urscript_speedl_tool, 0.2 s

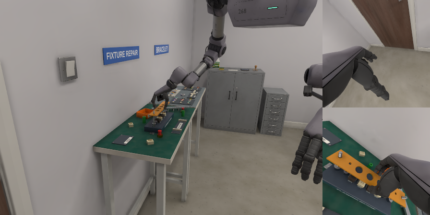R -2 372 1178, 0 100 0, -96 0 29, 38, tips 15 21 124, 23 74 125, 5 74 125, -12 41 58, -27 39 53. L 352 270 431, 0 100 0, 79 0 62, 96, tips 15 12 123, 26 -105 124, 5 -106 125, -16 -106 122, -40 -102 103. Base. Camera 476, 0 30 95, 100 -1 0

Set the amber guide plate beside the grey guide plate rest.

speedl(in_tool([-0.001, -0.001, -0.097, 0.00, 0.00, 0.00]), a=5) # right
rq_move(192) # right
set_thumb([0.000, 0.000, 0.000]) # right
set_index([0.000, 0.000, 0.000]) # right
set_middle([0.000, 0.000, 0.000]) # right
set_ring([0.000, 0.003, -0.005]) # right
set_little([-0.001, 0.002, -0.005]) # right
speedl(in_tool([0.000, 0.000, 0.000, 0.00, 0.00, 0.00]), a=5) # left
rq_move(0) # left
set_thumb([0.000, 0.000, 0.000]) # left
set_index([0.000, 0.000, 0.000]) # left
set_middle([0.000, 0.000, 0.000]) # left
set_ring([0.000, 0.000, 0.000]) # left
set_little([0.000, 0.000, 0.000]) # left
set_base([0.000, 0.000, 0.00])
